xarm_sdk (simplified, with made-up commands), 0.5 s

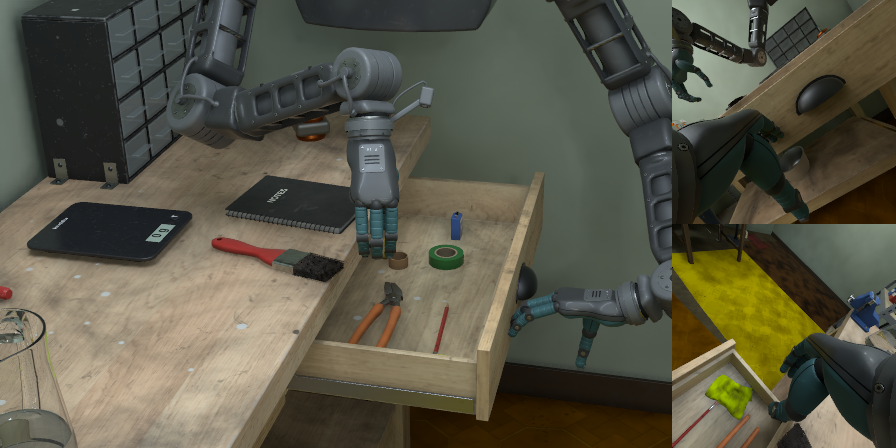R 445 92 965, -19 -5 -98, 94 29 -20, 47, tips 15 16 124, 21 78 125, 4 78 125, -12 78 121. L 280 307 721, 2 -48 -88, -2 88 -48, 96, tips 15 12 123, 21 -103 125, 4 -105 126, -13 -107 122. Camera 1731 454 1637, -85 -29 -44, -30 95 -4
right.set_servo_cartesian([445.0, 92.1, 964.6, -168.7, -0.2, 106.9])
right.set_gripper_position(418)
right.move_thumb(15.1, 15.8, 124.1)
right.move_index(20.9, 77.7, 125.1)
right.move_middle(4.2, 78.4, 125.5)
right.move_ring(-12.3, 78.1, 121.5)
left.set_servo_cartesian([279.5, 307.2, 720.7, -151.3, 0.3, -178.6])
left.set_gripper_position(850)
left.move_thumb(15.0, 12.0, 123.1)
left.move_index(21.0, -103.4, 125.0)
left.move_middle(4.0, -104.5, 125.5)
left.move_ring(-12.5, -106.6, 121.6)

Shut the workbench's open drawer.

right.set_servo_cartesian([444.9, 90.3, 964.3, -168.6, -0.1, 106.9])
right.move_thumb(15.0, 15.9, 124.1)
right.move_index(20.9, 77.4, 125.0)
right.move_middle(3.5, 79.2, 124.9)
right.move_ring(-11.9, 77.3, 121.8)
left.set_servo_cartesian([282.0, 208.7, 719.7, -151.1, 0.2, -178.7])
left.move_index(21.3, -108.2, 123.3)
left.move_middle(4.1, -107.6, 124.7)
left.move_ring(-12.6, -106.9, 121.5)
